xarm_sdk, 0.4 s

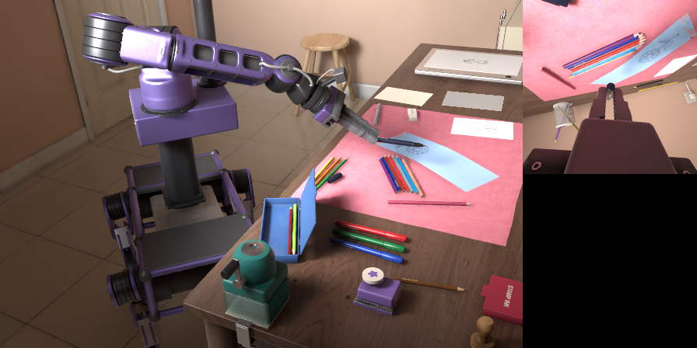R 443 393 103, 26 74 -62, -77 54 33, 10. Camera 1414 -106 634, -84 21 -50, 28 96 -7
arm.set_servo_cartesian([442.7, 392.8, 102.5, 151.6, 45.3, -146.3])
arm.set_gripper_position(104)

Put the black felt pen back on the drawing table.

arm.set_servo_cartesian([377.4, 410.7, 78.1, 165.1, 51.5, -124.5])
arm.set_gripper_position(0)
